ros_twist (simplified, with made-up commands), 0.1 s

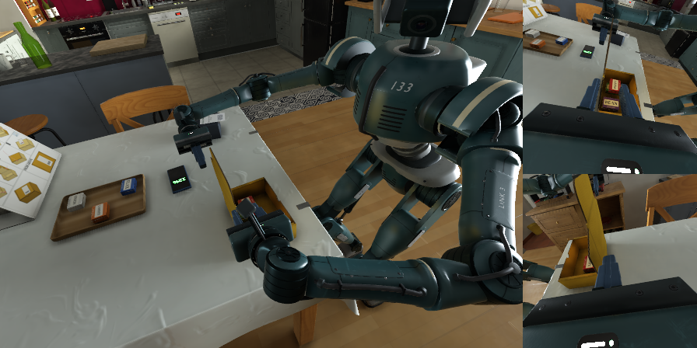R 595 -176 921, 1 94 -34, 100 0 2, 0. L 556 109 968, -2 -94 -34, -100 3 -1, 35. Base. Camera 637 470 1392, -25 -71 -66, -91 41 -9

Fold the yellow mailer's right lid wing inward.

right_twist: {linear: {x: 0.000, y: 0.000, z: 0.000}, angular: {x: 0.00, y: 0.00, z: 0.00}}
right_gripper: {position: 0.000}
left_twist: {linear: {x: -0.006, y: -0.186, z: 0.004}, angular: {x: 0.02, y: -0.04, z: 0.03}}
left_gripper: {position: 0.034}
cmd_vel: {linear: {x: 0.000, y: 0.000}, angular: {z: 0.00}}
